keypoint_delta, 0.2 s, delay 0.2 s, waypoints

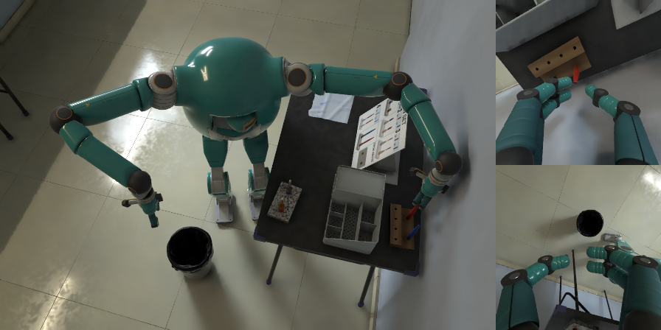R -356 1332 615, 0 100 0, -22 0 98, 21, tips 0 -20 129, 12 19 130, -12 18 130. L 561 1295 645, -1 100 0, 65 1 76, 20, tips 0 19 146, 12 -18 146, -12 -18 147. Base. Camera 2178, -2 85 52, 100 2 0

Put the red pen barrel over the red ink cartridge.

R500501500499499503501500494t500500500i500500500m500500500 L497513500503500503497500497t500500500i500500500m500501499 B500500500
